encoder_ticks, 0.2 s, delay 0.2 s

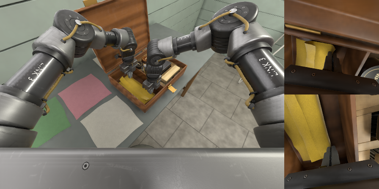R joints 98 3 -120 93 -60 6 132, 503 -55 25, 0 1 -100, 73 -69 0, 2. L joints 96 -4 -133 57 -55 28 -156, 634 83 24, 0 0 -100, 72 -69 0, 2. Torso joints 702. Base. Head 0 57. Camera 120 0 584, 54 0 -84, 0 -100 0
3160,2088,680,3106,1370,2118,3555,2,3142,2000,535,2696,1425,2361,273,2,702,0,0,2048,2048,2699

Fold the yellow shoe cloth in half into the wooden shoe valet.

3171,2084,689,3115,1356,2125,3572,2,3158,2010,544,2721,1419,2355,279,3,702,0,0,2048,2048,2699
